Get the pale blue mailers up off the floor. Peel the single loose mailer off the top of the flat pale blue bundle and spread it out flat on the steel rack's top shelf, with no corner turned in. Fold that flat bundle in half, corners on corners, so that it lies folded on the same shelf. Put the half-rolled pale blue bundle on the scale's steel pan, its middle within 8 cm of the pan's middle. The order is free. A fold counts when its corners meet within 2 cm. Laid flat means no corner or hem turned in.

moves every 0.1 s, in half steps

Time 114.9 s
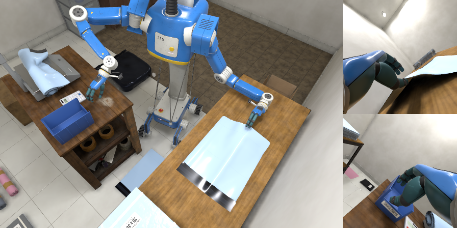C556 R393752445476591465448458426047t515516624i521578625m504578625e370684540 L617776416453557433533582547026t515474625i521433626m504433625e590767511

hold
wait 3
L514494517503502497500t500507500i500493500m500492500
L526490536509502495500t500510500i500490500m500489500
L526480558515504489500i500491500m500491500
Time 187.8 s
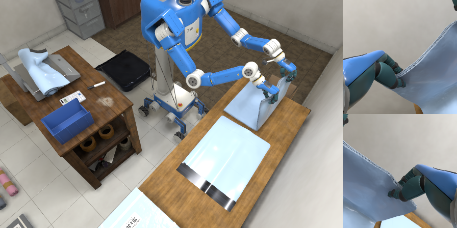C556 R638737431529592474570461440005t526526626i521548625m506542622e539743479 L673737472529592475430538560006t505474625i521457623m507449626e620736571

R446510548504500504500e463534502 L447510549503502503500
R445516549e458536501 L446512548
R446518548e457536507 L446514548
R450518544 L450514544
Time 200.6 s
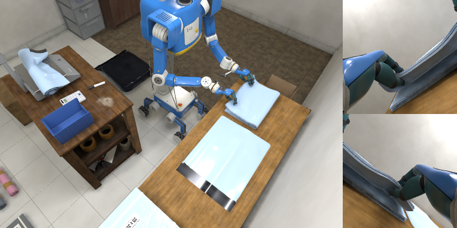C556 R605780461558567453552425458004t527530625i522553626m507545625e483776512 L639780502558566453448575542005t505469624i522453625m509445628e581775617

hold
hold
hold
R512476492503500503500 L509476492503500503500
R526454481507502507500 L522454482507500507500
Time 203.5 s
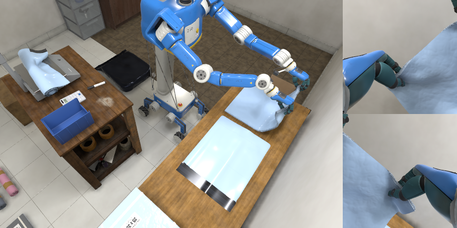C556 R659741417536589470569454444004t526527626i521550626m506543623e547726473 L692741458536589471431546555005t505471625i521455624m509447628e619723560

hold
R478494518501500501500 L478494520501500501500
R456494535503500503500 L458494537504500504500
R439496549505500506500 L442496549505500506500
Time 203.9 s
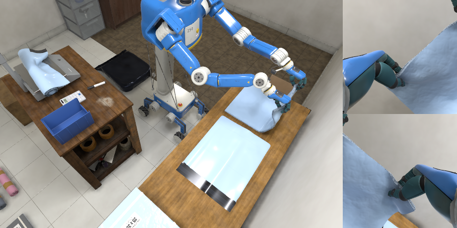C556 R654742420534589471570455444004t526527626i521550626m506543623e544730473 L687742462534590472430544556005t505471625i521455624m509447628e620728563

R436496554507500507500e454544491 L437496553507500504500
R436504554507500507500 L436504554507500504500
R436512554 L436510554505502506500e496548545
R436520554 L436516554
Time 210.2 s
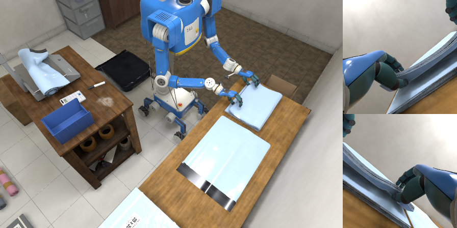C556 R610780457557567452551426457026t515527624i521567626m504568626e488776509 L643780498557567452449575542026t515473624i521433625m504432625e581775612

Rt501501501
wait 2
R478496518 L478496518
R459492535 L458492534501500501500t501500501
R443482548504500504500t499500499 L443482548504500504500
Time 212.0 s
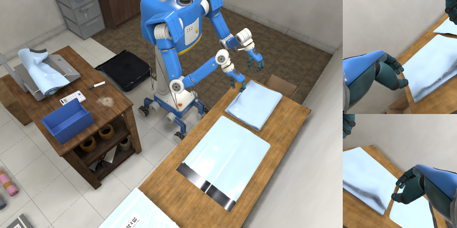C556 R601747464513599489576483437026t515526624i521567626m504568626e516760482 L635747505513599489424517563026t515474624i521433625m504432625e608758588

R499484501 Le516482488
L497496503
hold
L499496501
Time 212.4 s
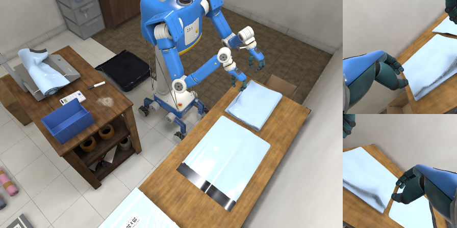C556 R601745464511599491576486437026t515526624i521567626m504568626e518758481 L635745505511599491424514563026t515474624i521433625m504432625e610756586

R504506496t500504500i500494500m500495500 L507506499t500496500i500505500m500505500
R513522488501500501500 L519522496500500503500
R522538480t500504500i500494500m500494500 L530538494i500506500m500505500
R526546475503500503500t500504500i500494500m500494500 L537546490501500501500t500497500i500506500m500505500
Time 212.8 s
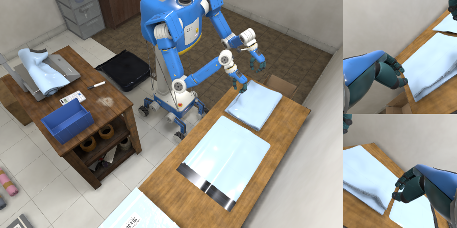C556 R604749462510599492577487437017t515530624i521562626m504563626e517759481 L638749504510599492424513563018t515470624i521438626m504437625e610757588

R526550475i500494500m500494500 L540550490501500501500t500497500i500506500m500505500
R526550475501500501500t500504500i500493499m500494499 L540550490503500503500t500497500i500506500m500505500
R525550474501502501500t500504500i500493499m500494499 L537548490t500497500i500506500m500505500
R525550474501502501500t500504500i500494500m500495500 L537548490501500501500t500497500i500506499m500505500
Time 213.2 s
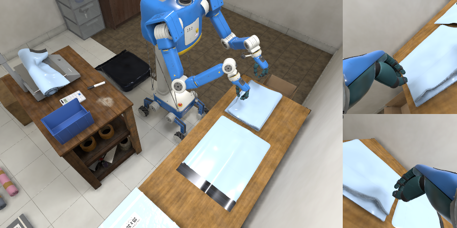C556 R609759456508599493576489437005t515534624i521554625m504555625e517760482 L646759502508599493423510563008t515467624i521445626m504443625e610758590

R525552477501500501500t500504500m500496500 L536552491t500496500m500505500
R523552478503500503500t500504500m500497500 L534554493500500503500t500496500i500503500m500505500
R519554482t500504500 L528556495t500496500
R513556488t500505500 L520558498t499496500
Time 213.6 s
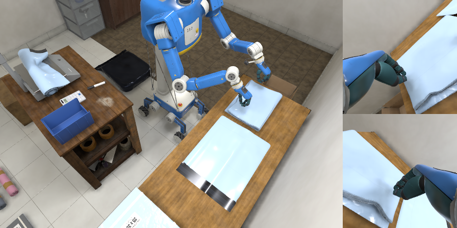C556 R614770452506600495576492436000t515538624i521551626m504551625e518760483 L653771500506600494423509563000t516462624i521449626m504449625e609759591

R502560496 L508558503500500500500t499496500
R494554503t500507498i499495498m500497499 L496554507t500496500
R491540505t501509497i499493497 L491540508t500497499i500503498m500501499
R494520505t500503499i500497499m500499500 Lt501489496i499509496m501504498
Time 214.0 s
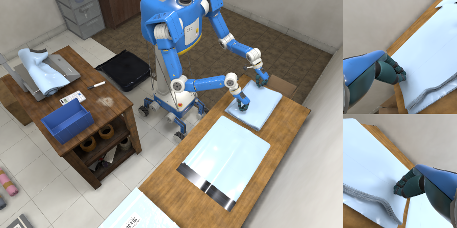C556 R614782451506600495576492436000t515541624i521550626m504549625e515763486 L654782500506600494423508564000t515460624i521449626m504450625e606762594

Ri500496499m500499500 Lt502485494i499511495m501505497
Rt502513495i499487495m500496498 Lt501494498i499504498m500501499
Rt503523489i497480491m500492496 Lt501498499i499502499m500499500
Rt504528486i497478489m501491495 Lt501499499i500502499
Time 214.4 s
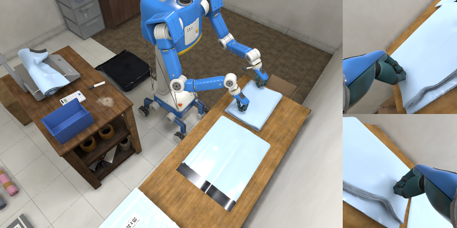C556 R614782452507600495576491436000t514543624i522548625m504548624e514763486 L654782501506600494423508563000t515458624i521449625m504451624e606762594

R494498505 L494498505
R485500511 L485500511m500501500
R480500516 L480502516
R478500518 L478502518
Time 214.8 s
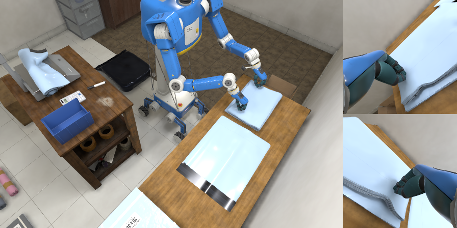C556 R612783453507600495576491436000t514544623i521548625m506548624e513764487 L652783502506600494423509563000t515459623i522450625m504451625e605763596

R478502518 L480504519i499502500
R478502518i497479489 L481502518t500497499i499506499m500502500
R478502518 L478504518t502486495i498513495m500506498
R478500518 L478502518t503475489i497520490m500509495
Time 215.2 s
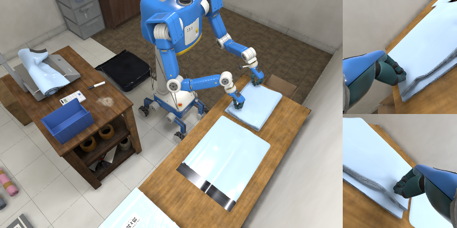C556 R608783456507600495576491436000t514544623i521548625m507548624e509766489 L648784505506600494423509563000t514459623i521452625m504452625e602765599

R481500518 L478504518t504472487i497520490m501509495
R481500518 L481502518
R481500518 L480502516
R478500518 L478502518
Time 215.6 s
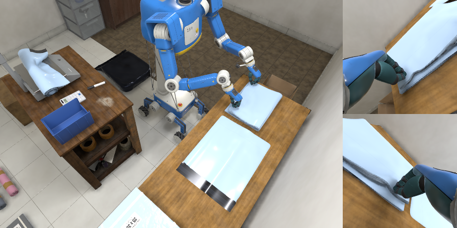C556 R604783460507600494576491436000t514544623i521548625m507548624e505768490 L644784508506600494423509563000t515456623i522451625m507453624e600767602

R483502514 L483502514
hold
hold
hold
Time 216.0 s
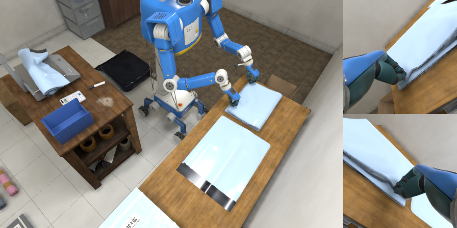C556 R602784461507600494576491436000t514544623i521548625m507548624e504769491 L642784510506600494423509563000t515456623i522451625m507453624e599768604

R496474504 L494476505
R491446508 L490448510
R487412512 L487414512
R484396515 L484398515
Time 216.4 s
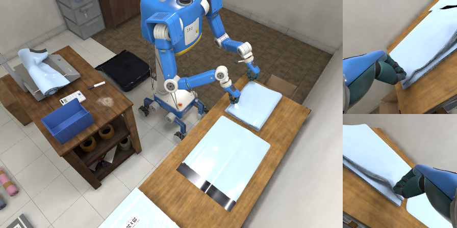C556 R601775462507600495576491436000t514544623i521548625m507548624e505768490 L641776511506600494423509563000t515456623i522451625m507453624e600767603

R481386515 L481388515
R481390515 L481390515
R484406515t503518491i498488494m498496497 L483404514i497518491m498506496
R488424511t502512495i499493497m497498499 L485424511
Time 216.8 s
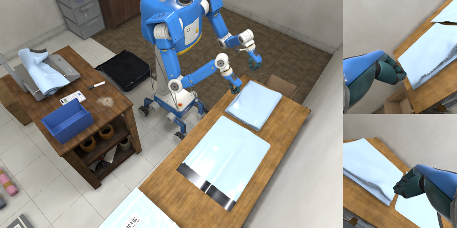C556 R597754465507600494576491436000t514544623i521549625m506548624e513763485 L637755514506600494423509563000t515456623i522451625m507453624e606762596

R493456507t501507497i500496498m498500500 L493456507t503478489i498515492m498505496
R496480504t500498500i501500500m499502501 L497480503t502487494i499510495m498502498
Lt501495498i500505498m498499500
Lt500504500i501501500m498497501
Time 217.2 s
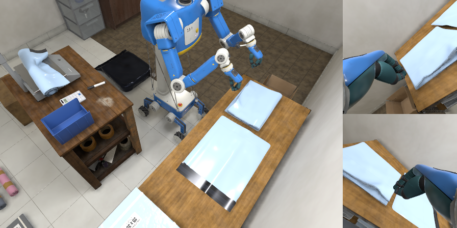C556 R597749466507600495576491436000t514542623i523551626m503550625e516761484 L636750515506600494423509563000t514454622i523450625m504451624e608760593

Li499500500
R506508500500498500500 L502506496
R521524499500494500500 L505522485500504500500
R534538498500492500500 L509538475500508500500
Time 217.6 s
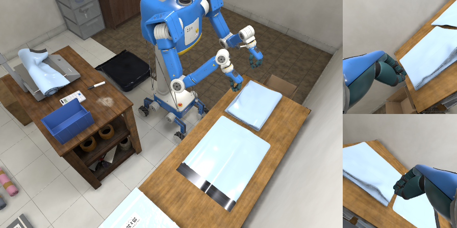C556 R598751466507600495577492437000t514542623i523550626m503550625e516761484 L637752514506600494424508564000t514459622i522450625m503449625e607761593

R544548497500492500500 L511546468500510500500m501501500
R547552497500490500500t501501500m500499500 L512550466499510499500t501495498i499504498m501502499
R548552499499490499500 L510552466499510499500t502484494i498511495m501506497
R545552499499488499500m501499500 L511552468499510499500t502491497i499506497m501504498
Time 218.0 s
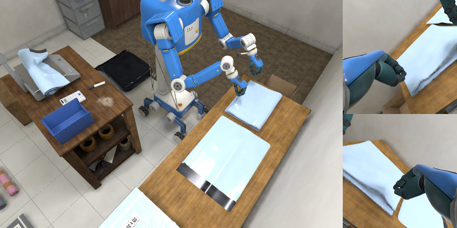C556 R608761465506600495581492442000t514542623i523550626m503550625e516762486 L639762507506600494428509569000t513457622i522451625m504450625e606762594

R542556499499488499500i499499499 L510554469500512500500t501500500i500500501m500501500
R537560498500490497500t501502499i499498499 L508558473500510500500t501503501i500499501m500500501
R528564501501494499500m500499499 L506562478
R517562503 L502562487m500501499
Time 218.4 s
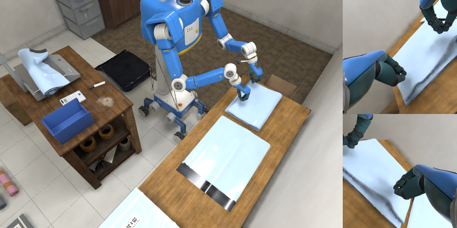C556 R616774465507600496585492448000t514542623i522550625m504550625e516763488 L641774501505600494433508574000t514458622i523450626m504450626e604763595

R504558504 L497558497499500499500
R497544503499500499500 L494544503t501499500
R497522503 L497522503i499501500m501501500
Rt502512496i498488495m501495498
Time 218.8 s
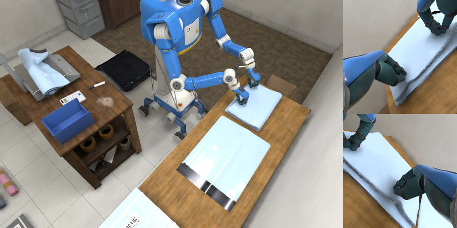C556 R616783465507600495585491448000t514542623i522550625m504550625e514765490 L641783500506600494433509574000t514458622i522450626m504450625e601766597

Rt503522491i497481492m501492496 Lt502489497i498511496m501506498
Rt504526488i497479490m501490495 Lt504479491i497518492m501509496
Rt505526488i496479490 Lt504474488i497521490m501510495
R492500497 L500498506t505475488
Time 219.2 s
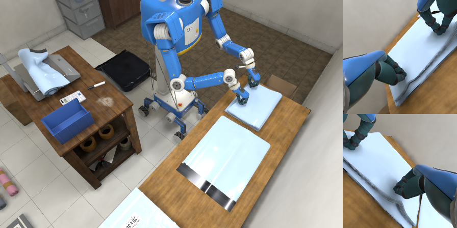C556 R616783465507600495585491448000t513544623i521546624m507550625e514765490 L641783500506600494433509573000t513457622i521454624m506451625e601766597

R483500491 L501500513i497518490m499510494
R476502486 L502502517t505474488
R474502484 L504502519
R474502484 L504500516t505475488i497518491
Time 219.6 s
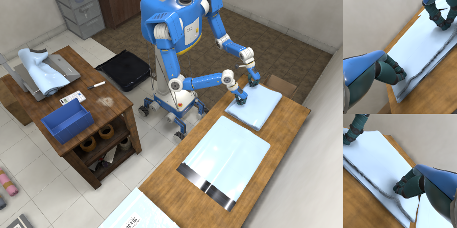C556 R613783464508600496585491449000t513545623i522545624m507551626e511766490 L642784503506600493433509573000t513456623i522454624m509450626e601766600

R472502482 L504500516
R472502482 L505502517
R475502482 L504502519
R475502485 L504502519
